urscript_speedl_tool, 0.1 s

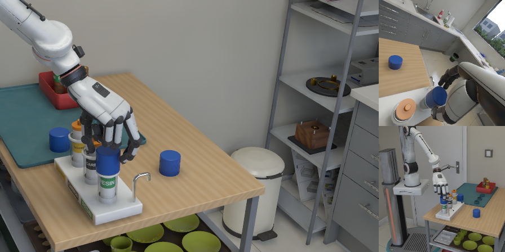R -136 739 1278, 0 100 -1, 97 0 -26, 67, tips 21 22 177, 34 111 178, 9 111 178, -14 57 93, -31 55 84. Base. Camera 915, 4 46 89, 100 -8 0

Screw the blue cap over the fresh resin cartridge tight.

speedl(in_tool([-0.004, 0.005, -0.004, 0.01, -0.01, -0.28]), a=5)
rq_move(129)
set_thumb([0.000, 0.000, 0.000])
set_index([0.000, 0.000, 0.000])
set_middle([0.000, 0.000, 0.000])
set_ring([0.000, 0.000, 0.000])
set_little([0.000, 0.000, 0.000])
set_base([0.000, 0.000, 0.00])
